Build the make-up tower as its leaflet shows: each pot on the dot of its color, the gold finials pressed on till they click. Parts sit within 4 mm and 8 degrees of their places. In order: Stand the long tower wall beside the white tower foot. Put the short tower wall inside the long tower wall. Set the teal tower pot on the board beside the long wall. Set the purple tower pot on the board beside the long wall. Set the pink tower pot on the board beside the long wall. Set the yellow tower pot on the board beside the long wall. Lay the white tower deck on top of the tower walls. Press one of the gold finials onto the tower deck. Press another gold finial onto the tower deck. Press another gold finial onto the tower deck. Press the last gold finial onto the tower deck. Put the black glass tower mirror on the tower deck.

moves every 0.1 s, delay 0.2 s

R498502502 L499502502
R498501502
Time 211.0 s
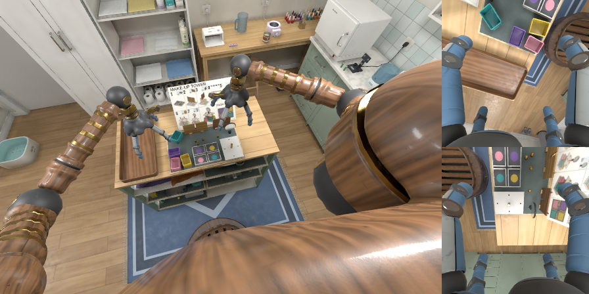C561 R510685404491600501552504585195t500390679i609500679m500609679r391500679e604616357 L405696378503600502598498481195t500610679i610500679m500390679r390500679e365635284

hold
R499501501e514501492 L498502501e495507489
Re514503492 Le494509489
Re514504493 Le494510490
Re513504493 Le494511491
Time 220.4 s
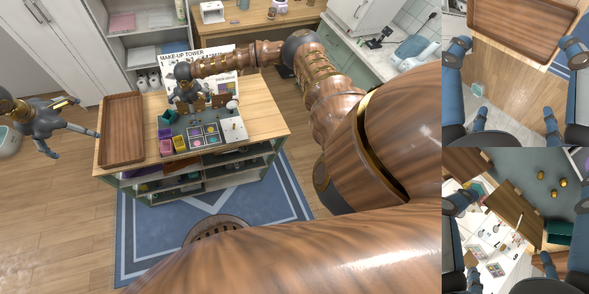C561 R456688430491591540403500477174t500403679i644500660m500597679r357500660e556589387 L351642354481591536595526485195t500610679i610500679m500390679r390500679e329601238

R500509502m500495500r497500497
R500504502t500502500m500495500
Rt500502500m500495500
Rt500502500m500495500
Rt500503500m500495500
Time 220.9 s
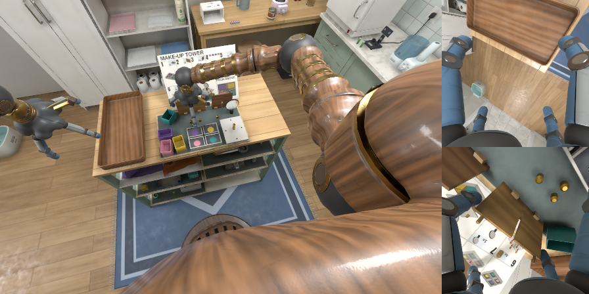C561 R456691430490591540403500477161t500409679i646500658m500590679r358500661e555591387 L351642354481591536595526485195t500610679i610500679m500390679r390500679e329602238

Rt500503500m500495500
Rm500494501
Rt500512501i495500505m500480501r499500499
R500501502t500522501i492500506m500467499r503500502
R500492502t500526500m500463497r506500505
R500484502t500528499i490500508m500462496r507500505
R501484500i494500504r505500503
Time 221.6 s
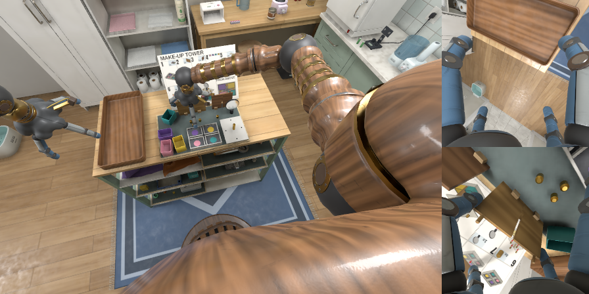C561 R456690430491591540403500477154t500411679i640500663m500585679r362500665e556590387 L351642354481591536595526485195t500610679i610500679m500390679r390500679e329602238

R502489497i496500502r504500503
R505493488i498500501r507500504e517486501
R510495478m500461496r507500504e522487500
R516496467r504500502e528490498
R519497459r505500502e529492497
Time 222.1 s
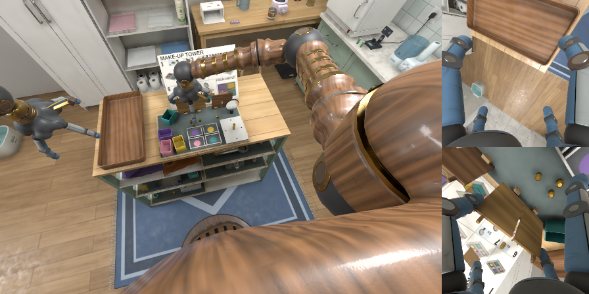C561 R457682426490591540403500477153t500412679i625500674m500585679r372500671e560586387 L351642354481591536595526485195t500610679i610500679m500390679r390500679e329602237

R520498456r505500503
R520500455
R520501456i504500497r506500503e524497495
R519502458r502500501
R516503466
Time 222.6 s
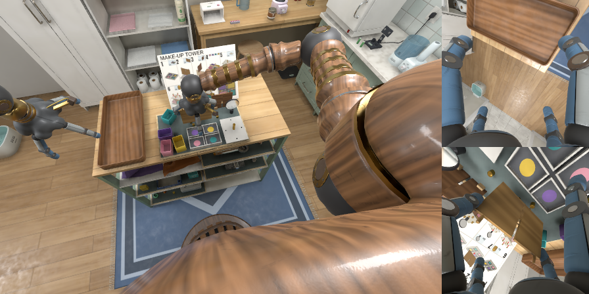C561 R468680402490591540403500477153t500412679i625500674m500585679r379500675e572586385 L351642354481591536595526485195t500610679i610500679m500390679r390500679e329601238

R512505475r501500500
R506509487
R502511496
R500508500r502500501
hold
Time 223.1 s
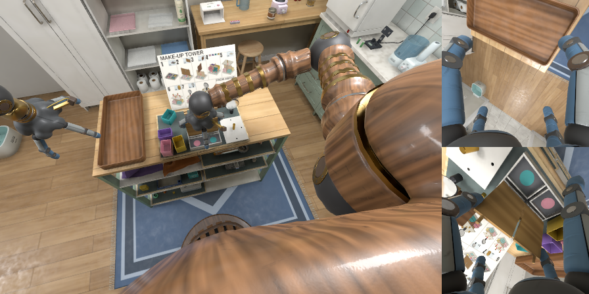C561 R474682387490591540403500477153t500412679i622500675m500585679r383500677e576589383 L351642354481591536595526485195t500610679i610500679m500390679r390500679e329601238

hold
R500502501
hold
hold
R499504502
R499505502499500500500
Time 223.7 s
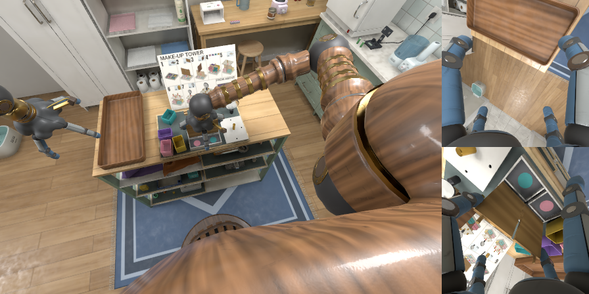C561 R474683387490591540403500477153t500412679i622500675m500585679r384500677e576590383 L351642354481591536595526485195t500610679i610500679m500390679r390500679e329601238

R500506502
R500506502
R500506501
R500507501
hold
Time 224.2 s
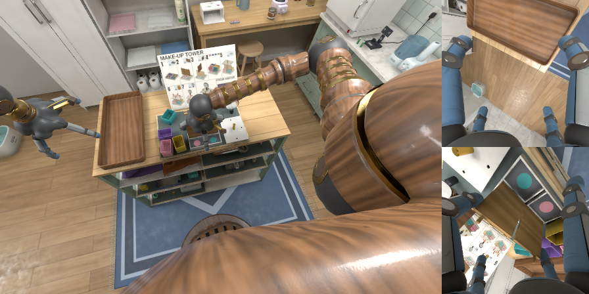C561 R474685387490591539403500477153t500412679i622500675m500585679r384500677e576591383 L351642354481591536595526485195t500610679i610500679m500390679r390500679e329601238

hold
hold
Rm499462496
hold
R500502501
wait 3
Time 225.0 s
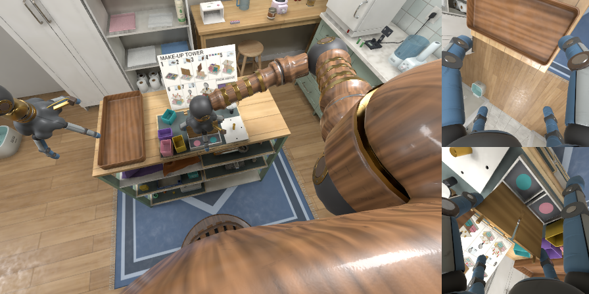C561 R474686387490591539403500477153t500412679i622500675m500585679r384500677e575591383 L351642354481591536595526485195t500610679i610500679m500390679r390500679e329601238

R500506501
R501509501t500520500i505500497m500471498e503499499
R500507502t500507501i502500499m500490501
R500503502t500499500i501500500m500501500
R500503501t500499500m500501500
Rt500499500m500502500
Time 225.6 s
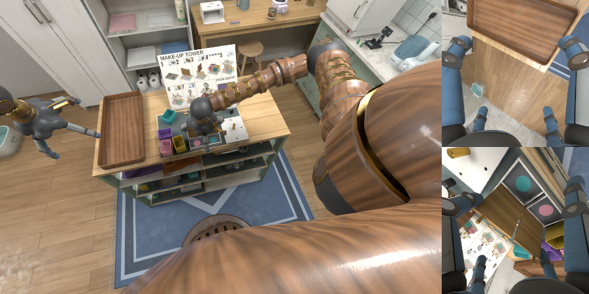C561 R474688387490591539403500477155t500411679i623500675m499585679r384500677e575592383 L351642354481591536595526485195t500610679i610500679m500390679r390500679e329601238

Rt500498500i499500501m500502500
Rt500493500i507500495m500509500r490500495
Rt500488501i512500492m501513500r483500491
Rt500490500i517500488r479500487
Rt500496500i515500489r480500486
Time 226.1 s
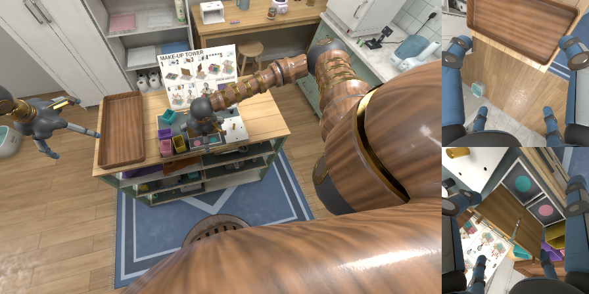C561 R474688387490591539403500477167t500405679i624500674m499592679r380500675e575592383 L351642354481591536595526485195t500610679i610500679m500390679r390500679e329601238

Rt500501500i508500494
Rt500502500i506500495r491500493
Ri507500494r495500496
hold
Ri504500496r499500499
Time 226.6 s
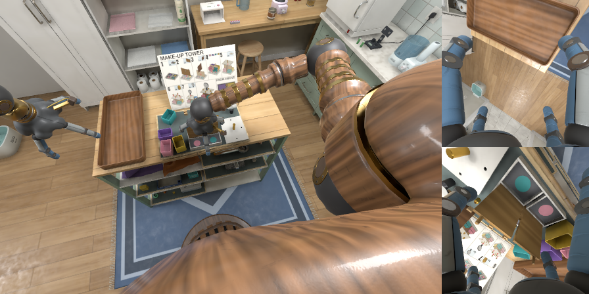C561 R474688387490591539403500477182t500399679i640500663m500601679r356500659e575592383 L351642354481591536595526485195t500610679i610500679m500390679r390500679e329601238

R500500502
R500492502
R500483501t500502500i501500499m500498500
R500483502t500508500m500492500
R502488504t500511500m500489500
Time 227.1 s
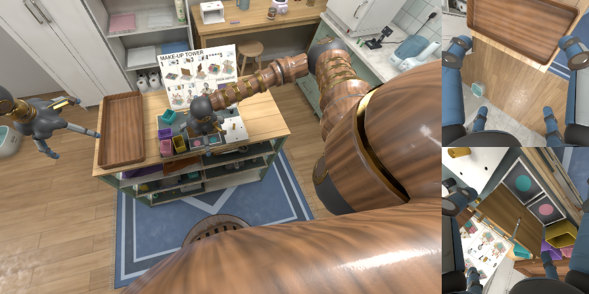C561 R474685387490591539403500477181t500400679i645500658m500601679r356500660e576590383 L351642354481591536595526485195t500610679i610500679m500390679r390500679e329601238

R506490511t500510500m500489500
R511491518t500507500m500489500
R518491528498500499500t500504500m500489500e527477496
R524491535496500499500t500504500m500491500e531472494
R528493539494500499500t500506500m500496500
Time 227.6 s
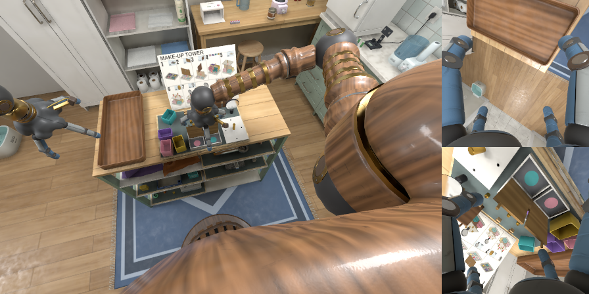C561 R478677392491592539403500477154t500413679i646500657m500586679r356500660e582583383 L351642354481591536595526485195t500610679i610500679m500390679r390500679e329601238

R529497540493500498500t500508500m500497500
R527500543494500498500t500502500i498500502m500491500r499500499
R523503545496500499500t500498500i501500500m500498500r498500498
R518505546t500501500e515487494
R513505547t500503500r496500496
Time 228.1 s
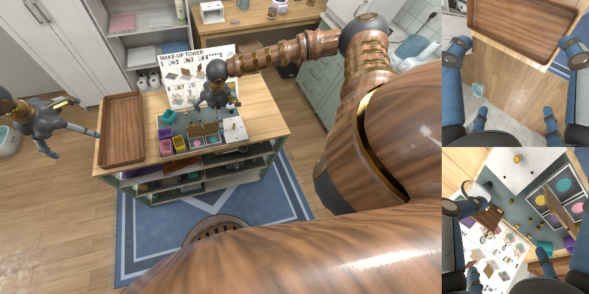C561 R493674413493595529403500477137t500419679i645500658m500576679r357500660e592574380 L351642354481591536595526485195t500610679i610500679m500390679r390500679e329601238

R509504546m500502500
R506504543
R503505534r495500496
R501506523i501500499
R500509512r497500497e508495497
